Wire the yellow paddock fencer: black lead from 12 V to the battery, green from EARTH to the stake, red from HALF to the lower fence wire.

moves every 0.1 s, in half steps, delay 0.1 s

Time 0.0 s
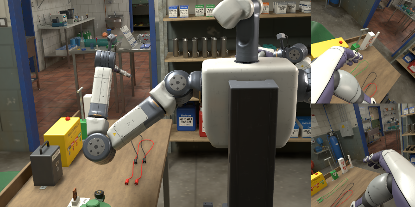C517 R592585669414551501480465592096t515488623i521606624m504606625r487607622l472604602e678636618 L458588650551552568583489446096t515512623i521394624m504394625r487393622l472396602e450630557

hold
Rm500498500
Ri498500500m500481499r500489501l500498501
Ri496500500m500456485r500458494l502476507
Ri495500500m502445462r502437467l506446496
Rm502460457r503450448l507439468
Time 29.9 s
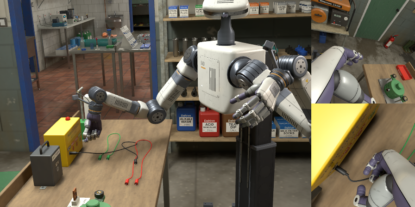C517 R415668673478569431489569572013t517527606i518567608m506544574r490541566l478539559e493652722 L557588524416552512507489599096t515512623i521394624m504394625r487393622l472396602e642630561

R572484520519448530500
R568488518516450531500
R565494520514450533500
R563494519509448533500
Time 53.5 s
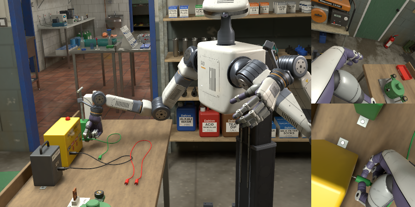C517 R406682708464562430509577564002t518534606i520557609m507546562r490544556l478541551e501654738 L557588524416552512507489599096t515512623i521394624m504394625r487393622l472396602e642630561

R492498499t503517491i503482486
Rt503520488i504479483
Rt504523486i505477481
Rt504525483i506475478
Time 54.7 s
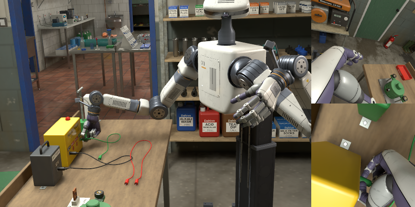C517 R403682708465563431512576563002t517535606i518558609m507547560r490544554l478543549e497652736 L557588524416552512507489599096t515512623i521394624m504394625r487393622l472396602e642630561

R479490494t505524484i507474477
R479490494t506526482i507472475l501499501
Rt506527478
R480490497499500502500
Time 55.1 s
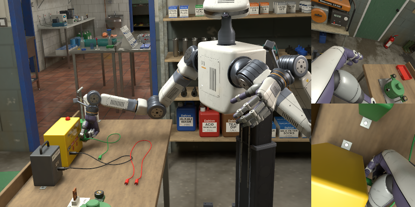C517 R402682708465564431515576563000t516537606i518559609m507546562r490543555l478542550e495651735 L557588524416552512507489599096t515512623i521394624m504394625r487393622l472396602e642630561

Rt506525479
hold
hold
R496496501501498504500
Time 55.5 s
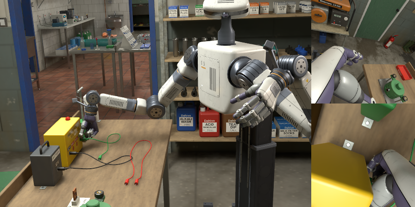C517 R401682707465564431516576563000t516539605i518561608m507546562r490543556l478542550e494650734 L557588524416552512507489599096t515512623i521394624m504394625r487393622l472396602e642630561

R500500500501496504500
R504502501501496504500
R506504502501496504500
R506504502
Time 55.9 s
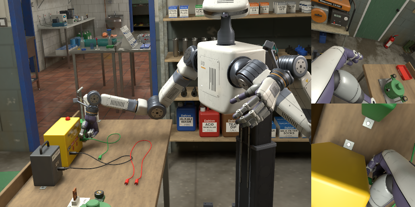C517 R401682707464563431512576563000t517539605i518561608m507546562r490543556l478542550e495651735 L557588524416552512507489599096t515512623i521394624m504394625r487393622l472396602e642630561

Rt504521483i507471479
Rt503519485i506472481
Rt504522482i507471478
Rt504526479i507470476
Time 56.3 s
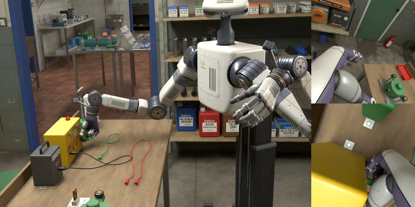C517 R401682708464563431511576564000t518537606i518559608m507546562r490543556l478542550e496652736 L557588524416552512507489599096t515512623i521394624m504394625r487393622l472396602e642630561

Rt502515491i504483490
R502500501t500501500i500499500
Rt500498500i500503500
R500498500t500496499i499505499
R500500500t500491501i499509499m500499503r500499502l500499501
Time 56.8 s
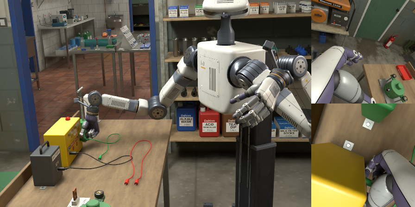C517 R402682708464563431511576564002t517536606i518560609m507546562r490543556l478542550e496651736 L557588524416552512507489599096t515512623i521394624m504394625r487393622l472396602e642630561

Rt500491501m500498507r500496503l500499503
Rt500495501i500503500m500498507r500498506l501498506
Rt500499500i500499500m500499507r500499504
Rm500500505r500500503l500500502
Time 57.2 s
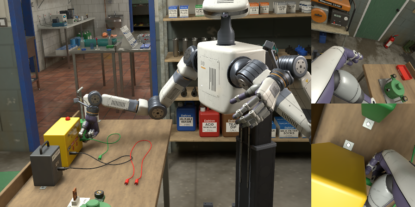C517 R402682708464563431511576564014t517527607i517568608m507544568r490540559l478540554e496651736 L557588524416552512507489599096t515512623i521394624m504394625r487393622l472396602e642630561

R502498501m500500504r500500502l500500502
R510490508r500500502
R519480518500498500500r500500502
R532468524506490500500r500500502l500500502e516498538
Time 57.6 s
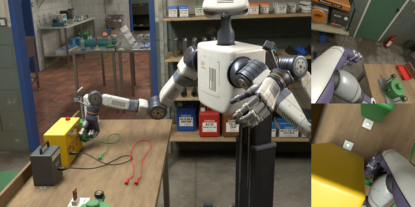C517 R402682708464563431511576564013t517527607i517567608m507543574r490540563l479540557e497652736 L557588524416552512507489599096t515512623i521394624m504394625r487393622l472396602e642630561

R541458528512478502500r500500502
R546452521520462503500r500500502
R545454512526450505500
R541460498529442508500
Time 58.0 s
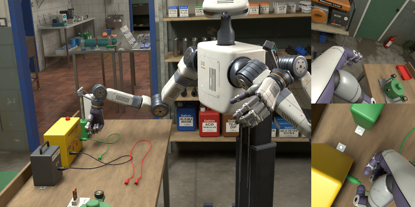C517 R410674713472567431502572570013t517527607i517567608m507543574r490540565l478539559e500651744 L557588524416552512507489599096t515512623i521394624m504394625r487393622l472396602e642630561

R538468488528442510500
R534476476527442514500
R531482467526442516500
R525492460524442517500
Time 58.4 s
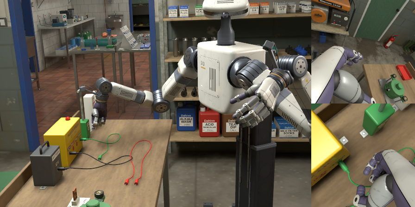C517 R418668712492579439469556576013t517527607i517567608m507543574r490540566l478540559e501647752 L557588524416552512507489599096t515512623i521394624m504394625r487393622l472396602e642630561

R520496458522442521500
R516502455519442524500
R516504455518442526500
R517508453514442526500
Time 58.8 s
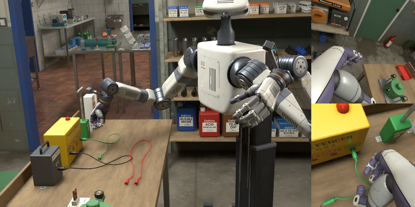C517 R422667704502587451434538565013t517527607i517567608m507543574r490540566l478540559e502646756 L557588524416552512507489599096t515512623i521394624m504394625r487393622l472396602e642630561

R517512453511442528500e518492528
R516522455509444529500e523492530
R514530456506444530500
R514538462504448529500
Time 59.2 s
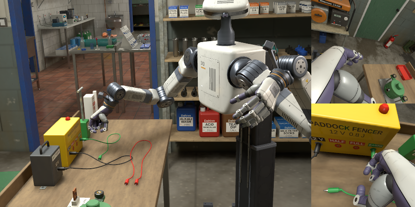C517 R426670696503592460409519537013t517527607i517567608m507543574r490540566l478540559e506644761 L557588524416552512507489599096t515512623i521394624m504394625r487393622l472396602e642630561

R511546470501454526500
R507550481499468519500
R503550491500480511500
R501532496498490506500
